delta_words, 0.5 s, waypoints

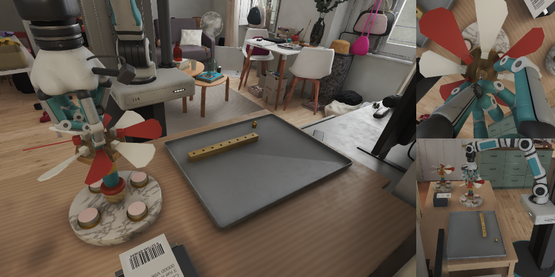R -209 221 340, 0 100 1, -92 0 -38, 25, tips 0 29 98, 35 -12 146, 5 -15 115, -4 -17 113, -34 -11 146. Base. Camera 431, 2 56 83, 100 -3 0

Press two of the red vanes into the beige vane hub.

R right 1 up 14 tipnear 1 ccw 7 open 6t500499502i504499502m483498480r517499483l492497502 B500500500
